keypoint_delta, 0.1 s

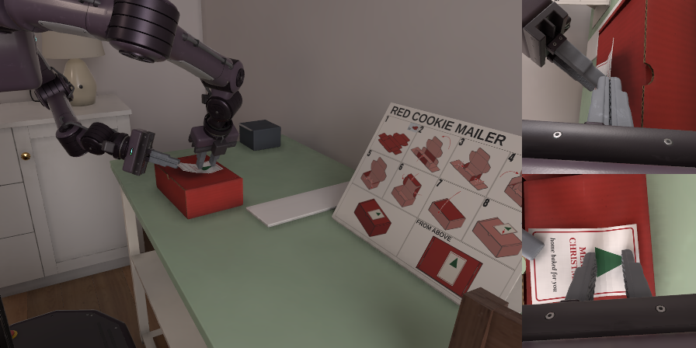R -145 382 1057, -29 84 45, 85 1 53, 26. L -224 376 1036, 95 28 -13, -30 94 -18, 0. Base. Camera 475, 0 37 93, 100 0 0

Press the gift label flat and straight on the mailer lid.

R504506503494501492493503494 L501499501497510496504486500 B500500500
